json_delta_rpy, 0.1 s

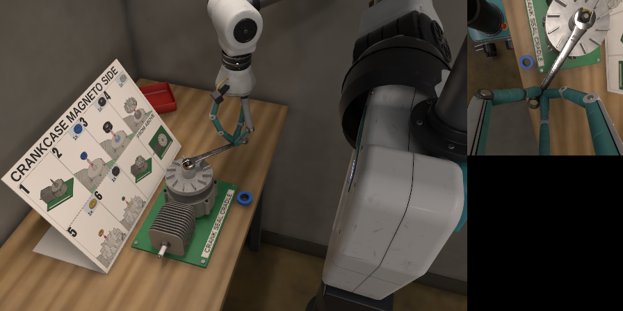R 310 -320 160, 1 4 -100, 78 -62 -1, 1, tips 0 -13 197, 2 1 199, -4 1 199. Base. Camera 81 346 815, 23 -67 -71, -94 -33 0

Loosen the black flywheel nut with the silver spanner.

{"arm": {"position": {"x": 5.2, "y": -2.6, "z": 0.0}, "rotation": {"roll": 0.1, "pitch": 0.2, "yaw": 3.0}, "grip": 0.33}}
